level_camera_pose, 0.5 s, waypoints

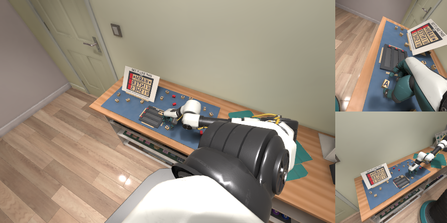R 1 670 415, -14 98 -15, -74 0 67, 19, tips 15 23 124, 16 71 126, 6 43 74, -10 40 66, -21 39 59. Base. Head -47 52. Camera 726, 0 79 61, 100 0 0
R500667354486598485426500567019t500500500i500500500m500500500r500500500l500500500 B500500500 E500500

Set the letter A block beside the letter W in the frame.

R500673354486598485426500567019
